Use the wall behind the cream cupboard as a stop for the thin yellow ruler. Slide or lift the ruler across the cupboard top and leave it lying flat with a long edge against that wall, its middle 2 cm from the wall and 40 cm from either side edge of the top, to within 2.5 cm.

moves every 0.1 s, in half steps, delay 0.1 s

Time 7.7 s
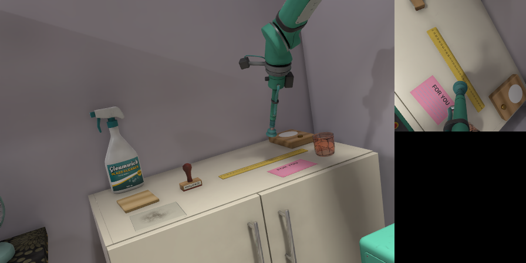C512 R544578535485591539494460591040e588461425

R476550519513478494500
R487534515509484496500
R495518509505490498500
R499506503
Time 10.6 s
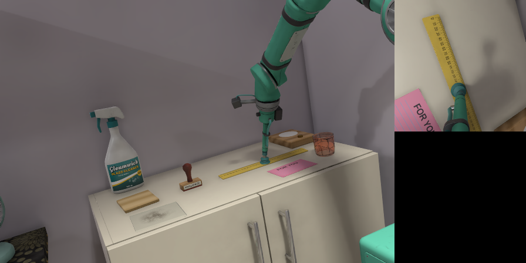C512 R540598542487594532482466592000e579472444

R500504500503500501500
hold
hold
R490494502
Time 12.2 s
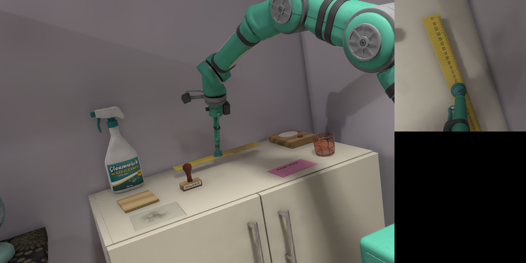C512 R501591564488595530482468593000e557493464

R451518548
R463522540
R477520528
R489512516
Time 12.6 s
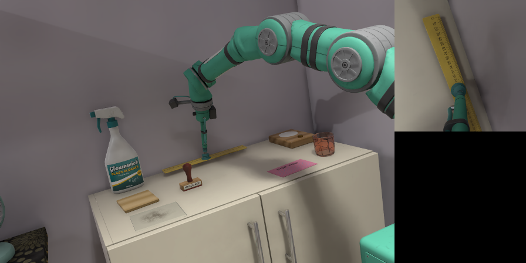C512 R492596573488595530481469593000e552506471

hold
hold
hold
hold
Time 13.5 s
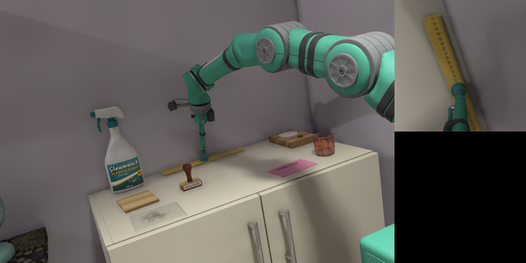C512 R491597575488595530482468593000e551508472

hold
hold
R495504509
R491506515
R490506517
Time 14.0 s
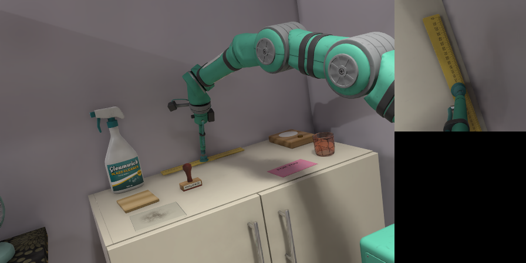C512 R491597575488595530482468593000e551510473

R490504517
R492504517
R495504513
R495504509
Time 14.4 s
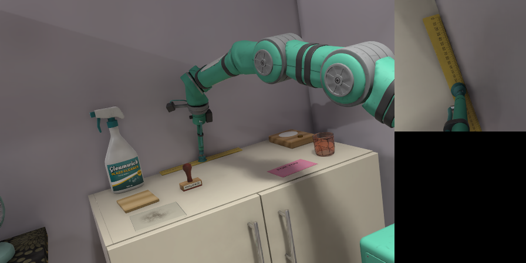C512 R490598579488595530481468593000e549515475

R496504506
hold
hold
R495504504500500500530
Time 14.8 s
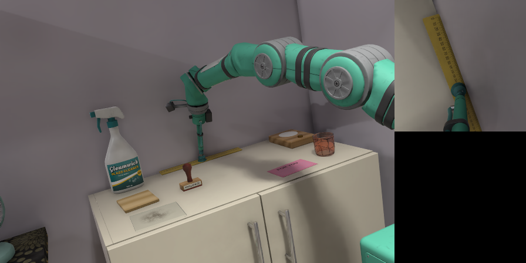C512 R490598579488595530482468593000e549516475

hold
hold
hold
hold
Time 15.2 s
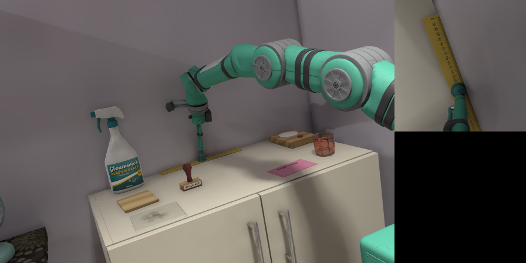C512 R489598579488595530482468593040e549516476

hold
R502490499
R504476494
R506458489
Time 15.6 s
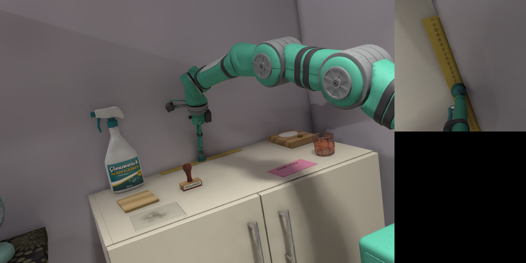C512 R489596579488595530482468593040e550514475

R509444481505500502500
R511436471509500505500
R513432466509500505500
R515434465510500502500
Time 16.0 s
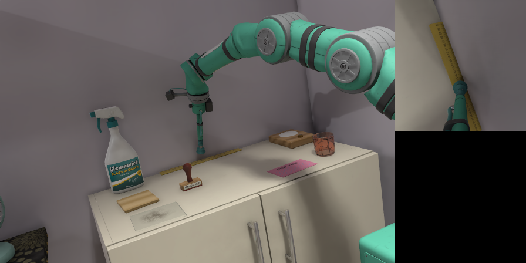C512 R492582573486592536483462591040e554498467

R514434463510500502500
R515442465508500503500
R514454472506500504500
R507474482
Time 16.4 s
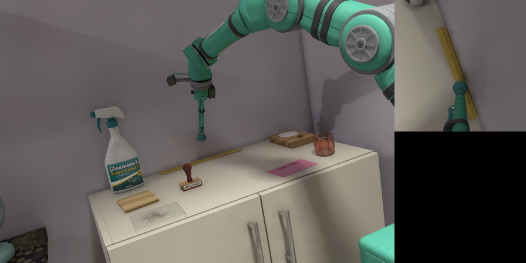C512 R494572567483589542484456588040e559484456

hold
hold
R500498500
hold
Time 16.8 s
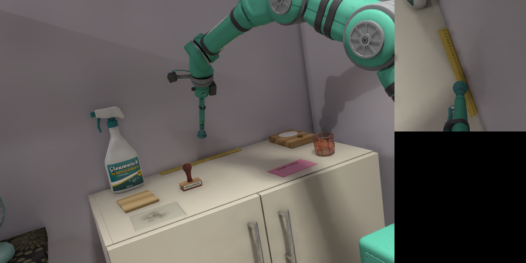C512 R495571566483589542484456588040e560484456

hold
R501496497
R503494497
hold
hold
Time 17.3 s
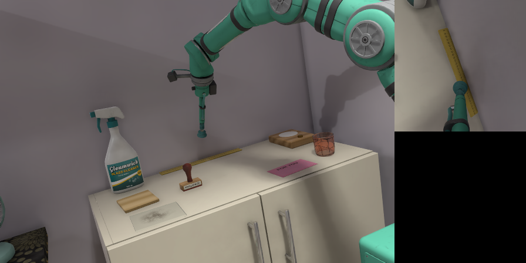C512 R495571566483589542484456588040e560483455

hold
hold
hold
hold
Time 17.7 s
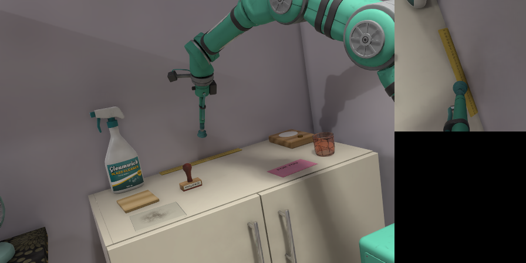C512 R495571566483589542484456588040e560483455

hold
hold
hold
hold
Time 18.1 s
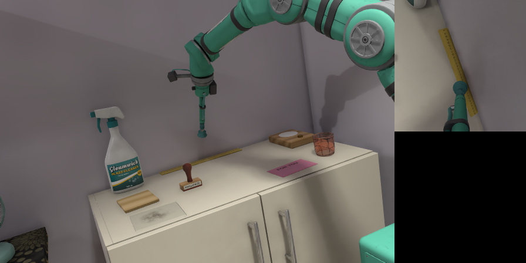C512 R495571566483589542484456588040e560483455

done
